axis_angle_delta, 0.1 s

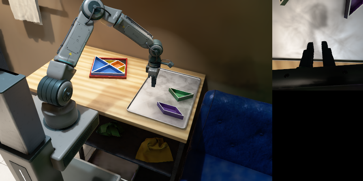R 490 -300 97, 1 -5 -100, -99 -11 0, 15. Base. Camera -472 -555 834, 73 27 -63, 38 -92 4

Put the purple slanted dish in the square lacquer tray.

position: -3.1 -5.9 -0.3; rotation: 0.37 0.04 -0.93 2.7
base: 0.0 0.0 0.0
